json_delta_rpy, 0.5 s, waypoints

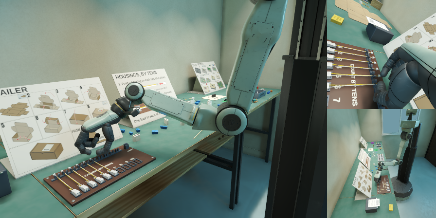R 623 -54 814, 17 16 -97, 96 21 20, 4, tips 21 39 130, 24 71 130, 8 52 89, -13 48 80. Base. Camera 427 632 1157, -7 -96 -26, -100 8 -2

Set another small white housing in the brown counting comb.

{"arm": {"position": {"x": -125.6, "y": -133.7, "z": 13.5}, "rotation": {"roll": -1.9, "pitch": 1.9, "yaw": -22.8}, "grip": 0.01, "thumb": {"thumb_x": 1.0, "thumb_y": 2.0, "thumb_z": -1.0}, "index": {"index_x": -0.1, "index_y": -0.8, "index_z": 0.0}, "middle": {"middle_x": 0.0, "middle_y": 0.1, "middle_z": -0.2}, "ring": {"ring_x": 0.0, "ring_y": 0.1, "ring_z": -0.6}}}
